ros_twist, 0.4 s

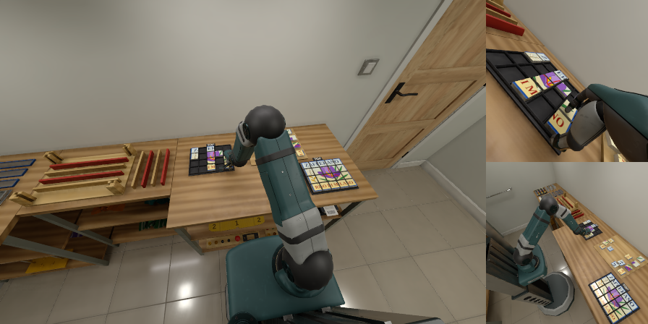R 622 162 36, 11 7 -99, 97 20 12, 33, tips 15 14 124, 15 80 126, 6 43 69. Base. Head -8 51. Camera 16 163 796, 62 -9 -78, -14 -99 0

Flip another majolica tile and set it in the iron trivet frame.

twist: {linear: {x: 0.011, y: -0.148, z: 0.033}, angular: {x: 0.24, y: 0.00, z: -0.51}}
gripper: {position: 0.039}
thumb: {thumb_x: 0.000, thumb_y: -0.008, thumb_z: 0.000}
index: {index_x: 0.000, index_y: 0.009, index_z: 0.000}
middle: {middle_x: 0.000, middle_y: 0.000, middle_z: 0.005}
cmd_vel: {linear: {x: 0.000, y: 0.000}, angular: {z: 0.000}}
head: {pan: 0.00, tilt: 0.00}
